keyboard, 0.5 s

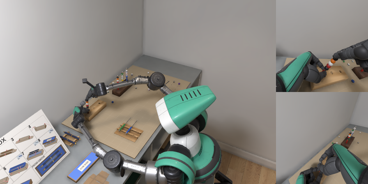R -316 921 1209, -59 81 5, 8 0 100, 1, tips 15 34 124, 16 57 126, 6 44 67, -10 41 60, -22 40 54. L -328 1013 1205, 45 49 74, 86 0 -52, 0, tips 15 -36 124, 16 -54 125, 6 -45 63, -10 -43 56, -22 -42 51. Base. Camera 1092, 0 58 81, 100 -1 0

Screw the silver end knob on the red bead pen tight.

R> e1 x1 thumb -1 -1 0 index 0 1 0 ring -1 1 -1
